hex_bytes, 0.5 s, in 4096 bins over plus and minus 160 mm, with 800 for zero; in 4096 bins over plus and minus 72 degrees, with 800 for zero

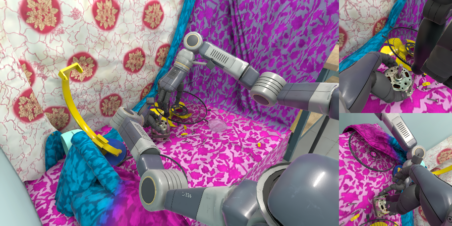R -2 490 722, -9 100 0, -68 -6 -73, 52, tips 15 13 125, 24 80 125, 6 80 125, -10 40 66, -21 39 59. L -52 614 753, 62 76 18, 28 0 -96, 68, tips 15 -6 125, 23 -89 125, 6 -89 125, -11 -43 56, -22 -42 51. Camera 675, -1 59 81, 100 2 0

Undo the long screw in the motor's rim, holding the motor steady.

6BF7BF8168068069D4A3D8008677EF7F97C97F58017CE7FE8008007F380080080080080080080080080071C800800800800800800800800800800800800800800800
